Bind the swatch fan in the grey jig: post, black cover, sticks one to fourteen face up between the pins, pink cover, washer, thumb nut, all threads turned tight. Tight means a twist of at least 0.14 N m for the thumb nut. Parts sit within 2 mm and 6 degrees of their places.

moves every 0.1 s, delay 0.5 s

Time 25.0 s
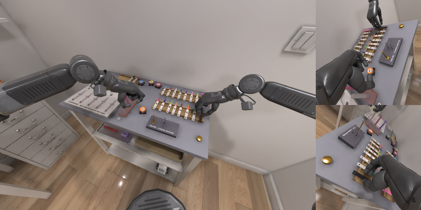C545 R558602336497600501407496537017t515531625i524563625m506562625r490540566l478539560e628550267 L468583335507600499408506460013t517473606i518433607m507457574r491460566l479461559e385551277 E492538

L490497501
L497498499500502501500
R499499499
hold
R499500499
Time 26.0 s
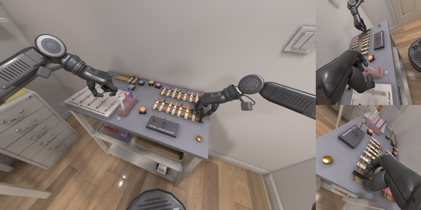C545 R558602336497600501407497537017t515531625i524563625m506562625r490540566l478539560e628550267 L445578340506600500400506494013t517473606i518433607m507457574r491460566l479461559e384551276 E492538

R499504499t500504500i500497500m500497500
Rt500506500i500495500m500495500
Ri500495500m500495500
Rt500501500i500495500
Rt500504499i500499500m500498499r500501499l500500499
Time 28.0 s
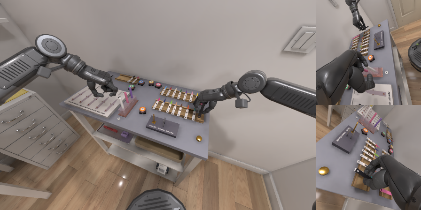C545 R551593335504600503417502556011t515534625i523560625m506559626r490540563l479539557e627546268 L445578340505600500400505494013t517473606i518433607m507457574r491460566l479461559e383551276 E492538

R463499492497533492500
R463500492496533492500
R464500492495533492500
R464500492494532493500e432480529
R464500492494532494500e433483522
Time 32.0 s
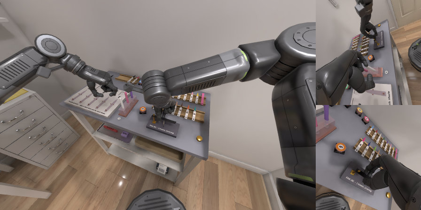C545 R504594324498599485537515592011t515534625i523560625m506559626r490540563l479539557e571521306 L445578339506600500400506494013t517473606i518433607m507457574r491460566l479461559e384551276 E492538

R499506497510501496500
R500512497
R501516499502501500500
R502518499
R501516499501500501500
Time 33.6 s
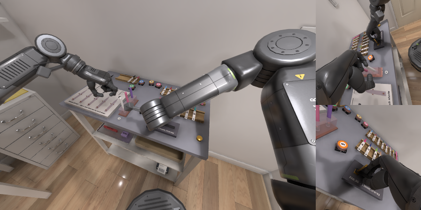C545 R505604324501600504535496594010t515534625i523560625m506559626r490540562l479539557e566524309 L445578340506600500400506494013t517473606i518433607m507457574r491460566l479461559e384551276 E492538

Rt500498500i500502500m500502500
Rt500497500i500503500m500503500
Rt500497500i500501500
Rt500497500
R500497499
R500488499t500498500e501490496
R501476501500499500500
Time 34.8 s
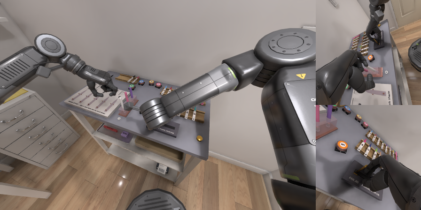C545 R505602324502600504535496594019t515529625i523563625m506564626r490540563l479539557e567521307 L445578339506600500400506494013t517473606i518433607m507457574r491460566l479461559e384551276 E492538

R520502546500466500500m500499499
R519508545500465500500
R519511545500465500500
R519513544500467501500
R518512542501469501500
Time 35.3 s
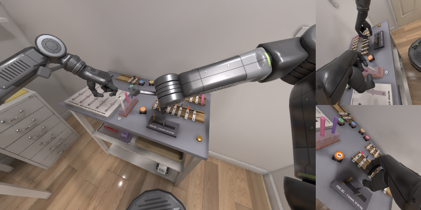C545 R508589334501600503509497600018t515530625i523563625m506564626r490540565l479539559e582519302 L445578340506600500400506494013t517473606i518433607m507457574r491460566l479461559e384551276 E492538

R516512540501470501500
R515511539501470500500
R516511540501470500500e491541515
R517511541501469500500e481548520
R517512539501470500500
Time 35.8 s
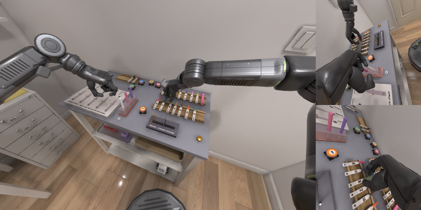C545 R518593358499600502451498587017t515530625i523563625m506562625r490540566l479539560e600532297 L445577339506600500400506494013t517473606i518433607m507457574r491460566l479461559e384551276 E492538

R513510531501475500500
R508505520501483500500
R504501509
R502499502501497500500
R501499499
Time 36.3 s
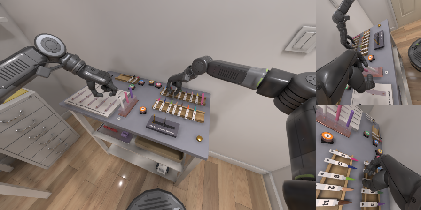C545 R525598375498600501419497559017t515530625i523563625m506562625r490540566l479539560e597546302 L445577339505600500400505494013t517473606i518433607m507457574r491460566l479461559e384551276 E492538

hold
hold
hold
R500504499
R500509499
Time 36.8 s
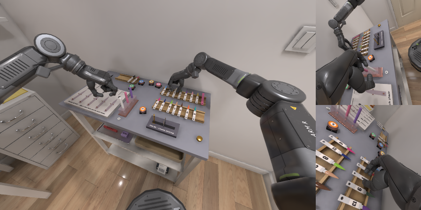C545 R529601384497600501407497537017t515530625i523563625m506562625r490540566l479539560e588553307 L445577339506600500400506494013t517473606i518433607m507457574r491460566l479461559e384551275 E492538

R500512498
R500510499
R500507499
R500504499t500504500i500497500m500498500
R500502499t500506500i500495500m500496500
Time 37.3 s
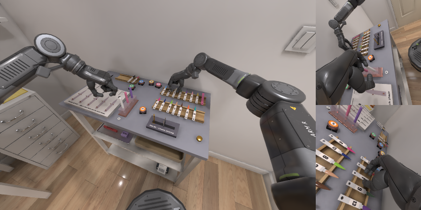C545 R529603384497600501407497537017t515530625i523563625m506562625r490540566l479539560e587554307 L445577339506600500400506494013t517473606i518433607m507457574r491460566l479461559e384551276 E492538

Rt500506500i500495500m500496501
Ri500494500m500495500
Rt500504498i500498499m500499499r500500499l500500499
Rr500500498l500500498
R500498499
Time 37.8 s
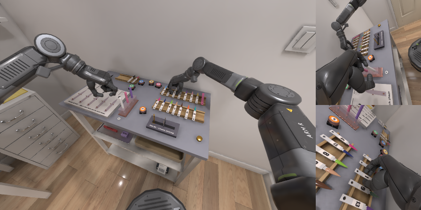C545 R529606384497600501407497537012t515534625i523560626m506561625r490540566l479539560e587556307 L445577339506600500400506494013t517473606i518433607m507457574r491460566l479461559e384551275 E492538

R500494498r500500498l501500498
R500488498
R501484499
R500481498500501500500
R498479493500505499500e506484497
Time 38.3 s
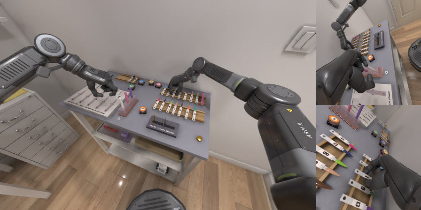C545 R529607384497600501407497537010t515534624i524559625m506560625r490540565l478539558e587556307 L445577339506600500400506494013t517473606i518433607m507457574r491460566l479461559e384551276 E492538

R494476485501511497500
R490469474502520495500
R487464465502526493500
R484467459502531492500
R483478458500532491500
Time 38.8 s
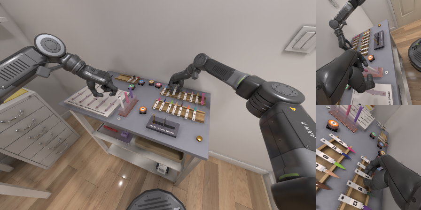C545 R529601384497600501407497537010t515534624i524559625m506560625r490540563l479539557e588554307 L445577339506600500400506494013t517473606i518433607m507457574r491460566l479461559e384551275 E492538

R482490458499533491500
R482496459498533491500t501503499m500498499r500501499e480466500
R483500459498534492500
R484499459497533492500
R484500459496533492500
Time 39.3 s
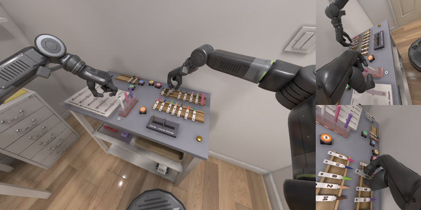C545 R524588371508600503427504568010t515535624i524559625m506560625r490540563l479539557e596539301 L445577339506600500400506494013t517473606i518433607m507457574r491460566l479461559e384551276 E492538

R484499460495532492500
R485501460494532493500e458483506
R485500460493532494500
R486500460492531495500
R486499462492530496500
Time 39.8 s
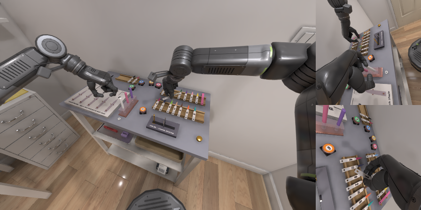C545 R516586351521597492473513595010t515534624i524559625m506560625r490541562l479539557e588524301 L445578340506600500400506494013t517473606i518433607m507457574r491460566l479461559e384551276 E492538

R490499469493524497500
R493500478495518498500
R497499488497509499500
hold
hold
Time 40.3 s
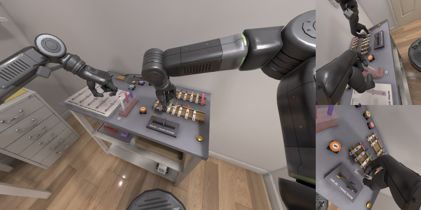C545 R509586332521593471524523594010t515534624i524559625m506560625r490541562l479539557e570516304 L445577339506600500400506494013t517473606i518433607m507457574r491460566l479461559e384551276 E492538

hold
hold
hold
R502500500
hold
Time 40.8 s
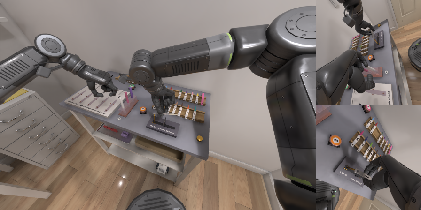C545 R506586324517591462544528585010t515534624i524559625m506560625r490541562l479539557e563516305 L445577339506600500400506494013t517473606i518433607m507457574r491460566l479461559e384551276 E492538

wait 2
R498500499500503499500
R495500499501505499500
R494502500
R496503500
R499504500
R501504499500500500500
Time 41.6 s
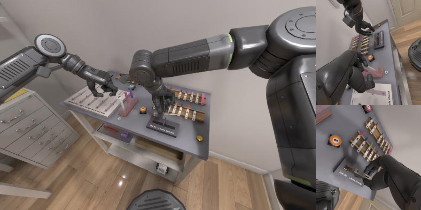C545 R506587324517591462545528585010t515534624i524559625m506560625r490541562l479539557e562516305 L445578339506600500400506494013t517473606i518433607m507457574r491460566l479461559e384551276 E492538

R502503499500501500500e498500500
R501503499e498500500
R500503500500502500500e498500500
R500503500500503500500
R501504500500503500500
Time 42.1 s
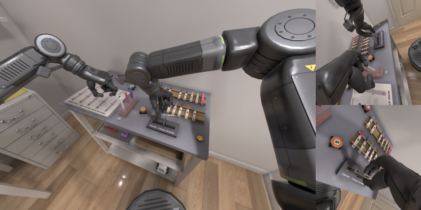C545 R504588325516591462548527584010t515534624i524559625m506560625r490541562l479539557e560517306 L445578339506600500400506494013t517473606i518433607m507457574r491460566l479461559e384551276 E492538

R501504500
R501503499501500500500
R501501498503499502500
R502501497509498505500
R504502496514497508500
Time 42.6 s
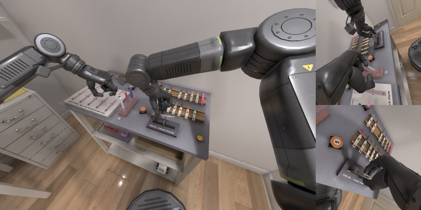C545 R504590325515591461550527582010t515534624i524559625m506560625r490541562l479539557e559517306 L445577339506600500400506494013t517473606i518433607m507457574r491460566l479461559e384551276 E492538

R505503495515497510500
R505504495513497512500
R504503497510497510500
R503503498507497507500
R502502499505497504500
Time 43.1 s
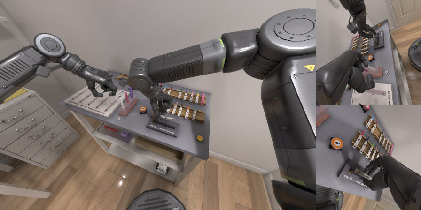C545 R504592325512594468549523584010t515534624i524559625m506560625r490541562l479539557e560517306 L445577339506600500400506494013t517473606i518433607m507457574r491460566l479461559e384551276 E492538

R501503499504497502500
R501502499506497500500
R501502498508498498500
R500502497510499496500e485492499
R500504497511501495500
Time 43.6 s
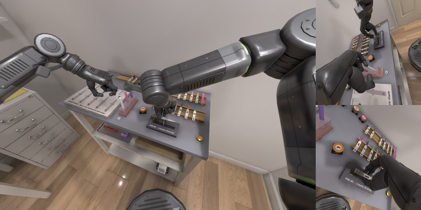C545 R505594324499599486541513590010t515534624i524559625m506560625r490541562l479539557e570516304 L445577339506600500400506494013t517473606i518433607m507457574r491460566l479461559e384551276 E492538

R500509497508501497500
R501516498
R501520499
R501519499500500501500
R501511499
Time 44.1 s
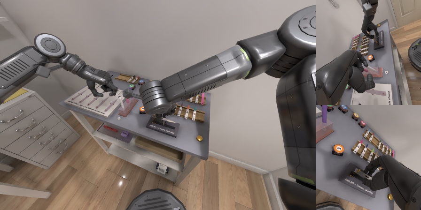C545 R505596324502600497539502592010t515534624i524559625m506560625r490541562l479539557e568515304 L445577339506600500400506494013t517473606i518433607m507457574r491460566l479461559e384551276 E492538

hold
hold
hold
R501499500
Rt500502500i500499500m500499500
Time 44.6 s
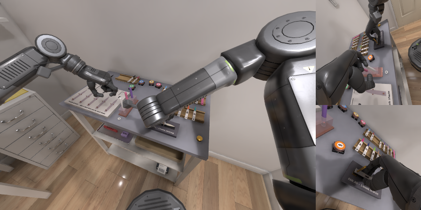C545 R505604324503600502540497592010t515534624i524559625m506560625r490541562l479539557e562518306 L445578340506600500400506494013t517473606i518433607m507457574r491460566l479461559e384551276 E492538

Rt500499500i500499500m500499500
Ri500501500m500501500
Rt500498500i500502500m500502500
hold
Ri500503500
R501494499i500502500m500501500r500500502l500500501
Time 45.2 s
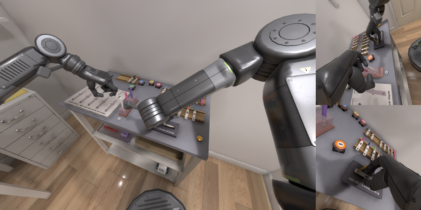C545 R505604324503600502540497592011t515534624i524559626m507560625r490541562l479539557e562519306 L445578340506600500400506494013t517473606i518433607m507457574r491460566l479461559e384551276 E492538

R501485499l500500502
R502473501501497500500m500501500e509483490
R504464503500492500500t500499500r500500502l500500502
R508465507500485500500
R512473511500478501500r500499501
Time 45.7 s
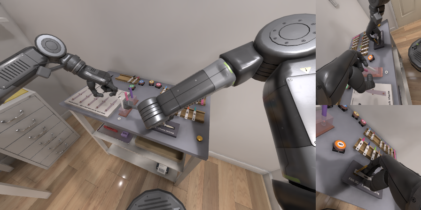C545 R505604324503600502540497592015t515532624i524562625m507562625r490541562l479539557e562519306 L445578340506600500400506494013t517473606i518433607m507457574r491460566l479461559e384551276 E492538

R514486515500472501500
R515494517500469501500
R515501517500468500500e548515488
R515505516500468500500
R515509516501468501500
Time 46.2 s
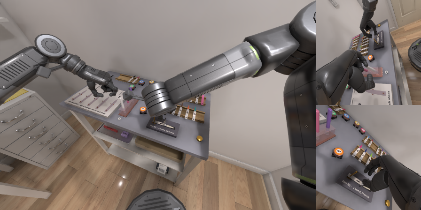C545 R507590327503600503524496597017t515531624i524563626m507563625r490541566l479539560e573512301 L445578340506600500400506494013t517473606i518433607m507457574r491460566l479461559e384551276 E492538

R515511517500468501500
R515512517500469501500
R514511517500468500500e523516490
R514511516500468500500
R514510516500469500500
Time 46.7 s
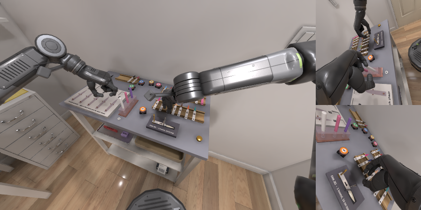C545 R514591335500600503473497596017t515531624i524563626m507563625r490540566l479539560e595520295 L445578340506600500400506494013t517473606i518433607m507457574r491460566l479461559e384551276 E492538

R514511516500470501500e513528500
R513511517501470501500e510535505
R512510515501472501500e505532506
R509506510501478500500e501521505
R505503505500486500500
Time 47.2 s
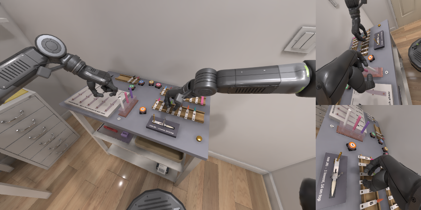C545 R520597343498600502429498571017t515531624i524563626m507563625r490540566l479539560e606528291 L445578340506600500400506494013t517473606i518433607m507457574r491460566l479461559e384551276 E492538

R502501501500493500500
hold
R500499499
hold
hold
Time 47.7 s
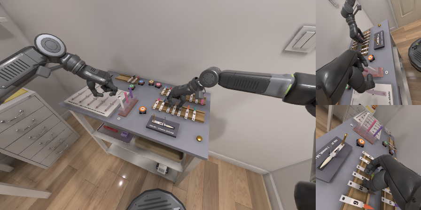C545 R525601349497600501408496539017t515531624i524563626m507563625r490540566l479539560e608540292 L445578340506600500400506494013t517473606i518433607m507457574r491460566l479461559e384551276 E492538

hold
hold
hold
R499498499
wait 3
R500505498
R500510498
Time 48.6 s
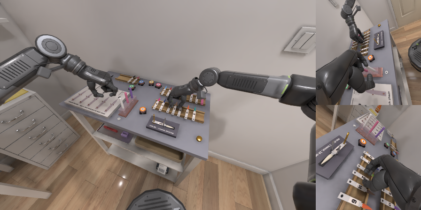C545 R525601350496600501407496537017t515531624i524563626m507563625r490540566l479539560e608541293 L445578340506600500400506494013t517473606i518433607m507457574r491460566l479461559e384551276 E492538

R500513498
R500510499
R500508499
R500505499t500503500i500497500m500498500 L500499499
Rt500505500i500494500m500495500
Rt500505500
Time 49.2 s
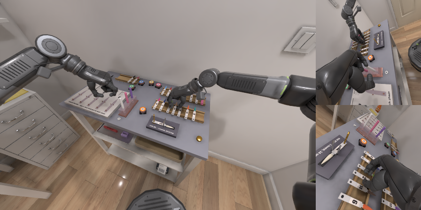C545 R525603349496600501407496537017t515531624i524563626m507563625r490540566l479539560e608542293 L445578340506600500400506494013t517473606i518433607m507457574r491460566l479461559e384551276 E492538

Rt500505500i500494500m500495500
Rt500504499i499498499m500499499l500500499
Rr500500498l500500498
R500498499
R500494499t501503499r500501498l500500498
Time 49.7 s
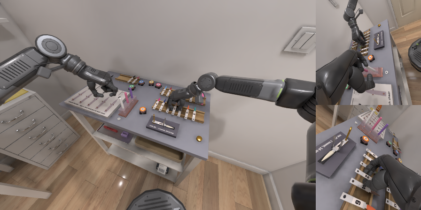C545 R525607349496600501407496537012t515533624i524560626m507560625r490540566l479539560e608543293 L445578340505600500400506494013t517473606i518433607m507457574r491460566l479461559e384551276 E492538

R500489499
R500484499
R499482499501501499500
R498483497501505498500
R495485493501511497500e498480498
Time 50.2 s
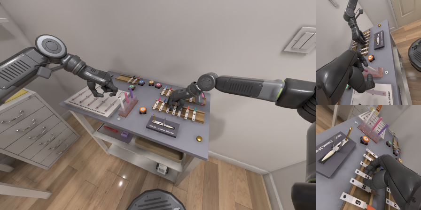C545 R525607349496600501407496537010t515534625i524559626m507560625r491540564l479539558e608543293 L445578340506600500400506494013t517473606i518433607m507457574r491460566l479461559e384551276 E492538

R491482489501519495500e495470496
R488478485502526493500e488460497
R486475482502531491500e480455499
R485474481501533491500e472456502
R485477482500533491500e465460505
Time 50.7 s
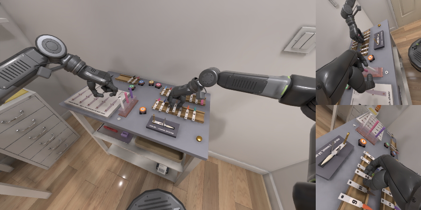C545 R525600349498600502409498540011t515534625i524559625m507559625r491541563l478539557e608539292 L445578340505600500400505494013t517473606i518433607m507457574r491460566l479461559e384551276 E492538

R486481483499533491500e460464507
R486488484498533491500e455467508
R486494483497533492500e452473509
R487499483496532492500e450479509
R487500483495532493500e451484508
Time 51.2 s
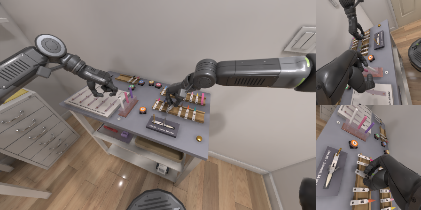C545 R520591343510599502431505572011t515534625i524559626m507559625r491541563l478539557e602523292 L445578340505600500400506494013t517473606i518433607m507457574r491460566l479461559e384551276 E492538

R487500484494532493500e453489507
R487501483493532494500e456493506
R488501484493531494500
R490500485493529495500
R492500487494523497500e479507508
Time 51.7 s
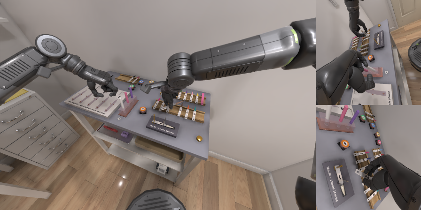C545 R514586335522597490478515596011t515534625i524559625m507559625r491541563l478539557e582509295 L445578340506600500400506494013t517473606i518433607m507457574r491460566l479461559e384551276 E492538

R495500490496517498500e490512510
R498500495498509499500e497511508
hold
R501499499
hold
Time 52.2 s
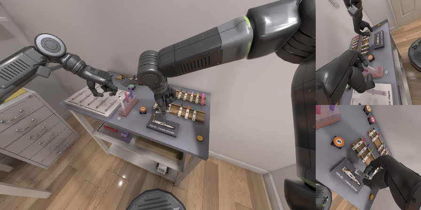C545 R508586327521593469530525592011t515534625i524559625m507559625r491541563l478539557e562505298 L445577339506600500400506494013t517473606i518433607m507457574r491460566l479461559e384551276 E492538

hold
hold
hold
R502500500
hold
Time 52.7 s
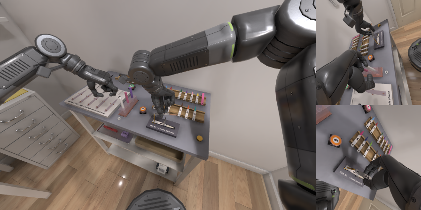C545 R506587324517591462544527585011t515534625i524559625m507559625r491541563l478539557e559508301 L445578339506600500400506494013t517473606i518433607m507457574r491460566l479461559e384551276 E492538

hold
R502499499
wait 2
R497500501500502500500
R494501501500504500500
R494502501500504500500
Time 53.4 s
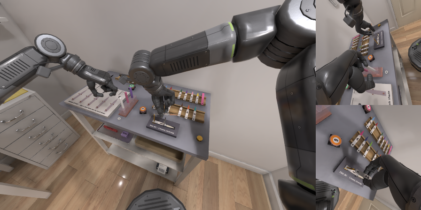C545 R507587324517591462544528586011t515534625i524559625m507559625r491541563l478539557e560508301 L445578339506600500400506494013t517473606i518433607m507457574r491460566l479461559e384551276 E492538

R497502500
R499503500
R501504500
R501504499
R501503499500501500500
R500503500500502500500
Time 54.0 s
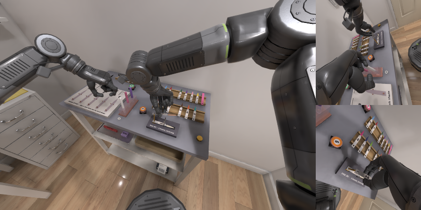C545 R505588325516591461547527584011t515534625i524559625m507559625r491541563l478539557e557509301 L445578339506600500400506494013t517473606i518433607m507457574r491460566l479461559e384551276 E492538

R500503500500503500500
R501504500
R501504499500502500500e501508505
R501503499502501501500e504510506
R501501499504500502500e507507504
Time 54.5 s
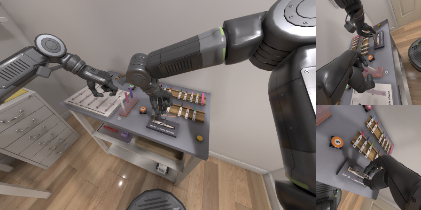C545 R504589325515591461548528583011t515534625i524559625m507559625r491541563l478539557e557510302 L445577339506600500400506494013t517473606i518433607m507457574r491460566l479461559e384551276 E492538

R503501498509498505500
R504502497513496508500
R505503495515496511500
R505504495513497512500
R504503496510498510500
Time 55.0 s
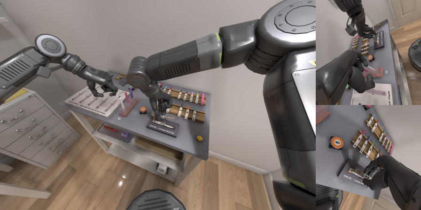C545 R504592325513592463550526582011t515534625i524558625m507560625r491541563l478539557e557513304 L445578340506600500400506494013t517473606i518433607m507457574r491460566l479461559e384551276 E492538

R503503498507497507500
R502502499505497504500
R501502499504497502500
R500501499506497500500
R500502498508498498500
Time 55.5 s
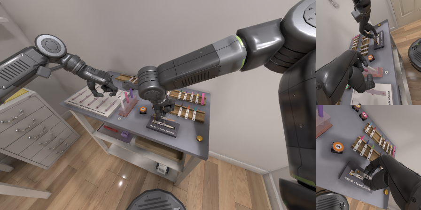C545 R505594325500598482543516589011t515534625i524558625m507559625r491541563l478539557e567511302 L445578340506600500400506494013t517473606i518433607m507457574r491460566l479461559e384551276 E492538

R500502497510499496500t499504499r499500499
R500504497511501495500
R500510497508501496500
R501516498
R502519499501500501500e493509506
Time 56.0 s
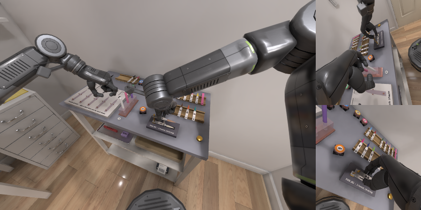C545 R505595325498600490538510592011t515533625i524559625m507559625r491541563l478539557e568511301 L445578340506600500400506494013t517473606i518433607m507457574r491460566l479461559e384551276 E492538

R502519499
R501512499
hold
hold
Rt502503499
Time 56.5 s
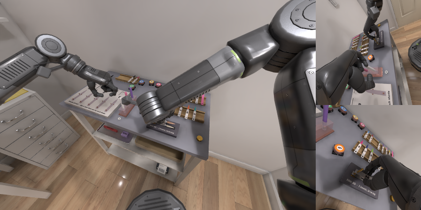C545 R505601325503600502539497592010t514534625i524559625m507559625r490541562l478539557e561512303 L445578340506600500400506494013t517473606i518433607m507457574r491460566l479461559e384551276 E492538

hold
Rt501502500i500499500
Rt499500500i500499500m500501500
Rt499499500i500501500
Rt499498500i500502500m500502500
